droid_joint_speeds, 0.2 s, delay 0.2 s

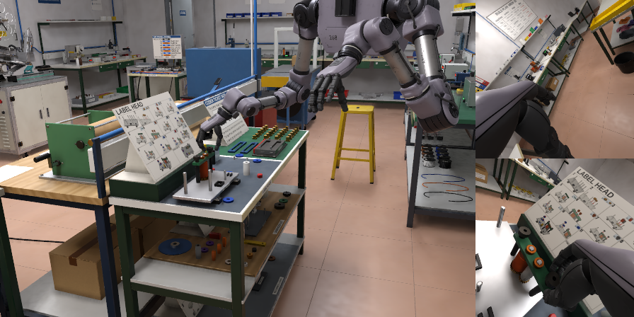R joints -17 20 107 -6 -59 42, 392 -419 936, 3 -3 -100, 87 -49 3, 33, tips 15 23 124, 23 71 125, 5 71 125, -11 40 64, -27 38 58. L joints 14 27 138 -160 104 -171, 438 231 1196, 13 16 -98, -99 11 -12, 96, tips 15 12 123, 26 -105 124, 5 -106 125, -16 -106 122, -40 -102 103. Torso joints 627. Base. Camera 1345 1000 1424, -58 -76 -30, -79 62 -2

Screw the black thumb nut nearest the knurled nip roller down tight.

[0.07, 0.76, -0.17, 2.29, 0.19, -2.50, 0.65, 0.000, 0.000, 0.000, 0.000, 0.000, 0.000, 0.000, 0.000, 0.000, 0.000, 0.000, 0.000, 0.000, 0.000, 0.000, -0.01, 0.01, 0.01, 0.00, 0.00, 0.01, 0.00, 0.000, 0.000, 0.000, 0.000, 0.000, 0.000, 0.000, 0.000, 0.000, 0.000, 0.000, 0.000, 0.000, 0.000, 0.000, 0.000, 0.000, 0.000, 0.00]
